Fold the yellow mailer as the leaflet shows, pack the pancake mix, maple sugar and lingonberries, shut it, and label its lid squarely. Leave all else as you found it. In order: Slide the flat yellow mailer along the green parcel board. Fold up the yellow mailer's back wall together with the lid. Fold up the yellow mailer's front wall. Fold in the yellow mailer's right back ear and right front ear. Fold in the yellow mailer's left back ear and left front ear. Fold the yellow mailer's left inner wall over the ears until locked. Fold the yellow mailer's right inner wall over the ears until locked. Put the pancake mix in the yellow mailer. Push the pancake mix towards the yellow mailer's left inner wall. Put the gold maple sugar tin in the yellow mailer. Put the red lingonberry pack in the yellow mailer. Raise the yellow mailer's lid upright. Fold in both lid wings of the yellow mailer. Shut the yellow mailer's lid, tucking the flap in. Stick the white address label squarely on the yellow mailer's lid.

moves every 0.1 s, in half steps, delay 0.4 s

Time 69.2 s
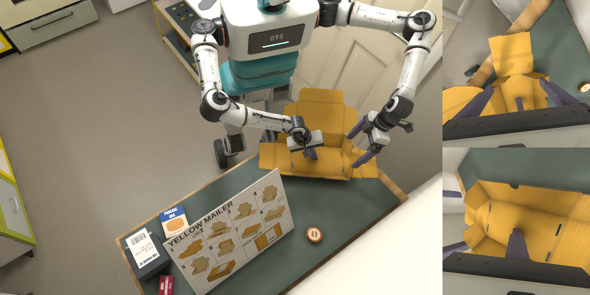C561 R588784397546589499411546502000e488697399 L618767393473596492490489401128e660679467

L502512505500500500460
L506516511498500499475
L505518509500500500472
L503520508504500500500
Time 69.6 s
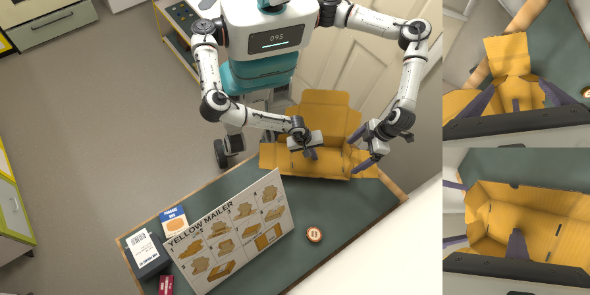C561 R588784397546589499411546502000e488697399 L618768389474596500490497400112e655681458

L504518506507500499491
L502518505507500499500
L504516502
hold
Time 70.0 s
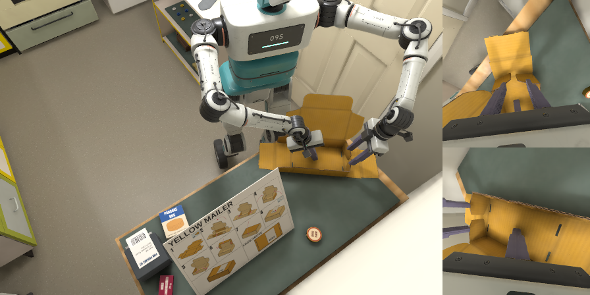C561 R588784397546589499411546502000e488697399 L618770391474597499491496401054e656681459

hold
R499488493501508503500 L502516501
R496452489501518503524
R478432490503542508500
